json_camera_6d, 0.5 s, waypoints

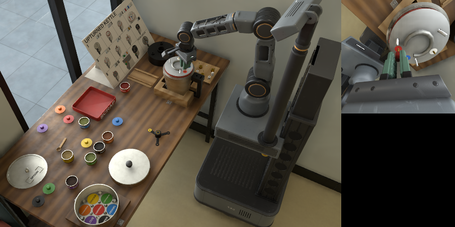R 69 -228 1719, 0 63 78, -53 -66 53, 11. Base. Camera 1420, 0 -62 -78
{"arm": {"position": [0.069, -0.228, 1.719], "rotation": [-0.849, 0.411, -0.331, -0.528, -0.660, 0.534], "gripper": 0.011}, "base": [0.000, 0.000, 0.000]}

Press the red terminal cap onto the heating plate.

{"arm": {"position": [0.069, -0.226, 1.722], "rotation": [-0.851, 0.417, -0.318, -0.524, -0.667, 0.529], "gripper": 0.000}, "base": [0.001, 0.000, -0.001]}
